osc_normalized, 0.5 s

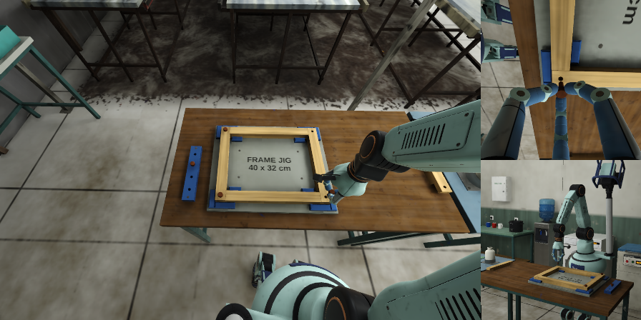R 294 -20 98, 1 0 -100, 96 -29 1, 12, tips 0 -13 145, 13 8 146, -12 7 146. Base. Camera 36 224 669, 47 11 -88, 22 -98 0

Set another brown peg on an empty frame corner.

[-0.006, -0.007, -0.035, -0.016, 0.000, 0.000, 1.00, 0.000, 0.039, -0.022, -0.046, -0.028, -0.038, 0.044, -0.027, -0.042, 0.000, 0.000, 0.000]
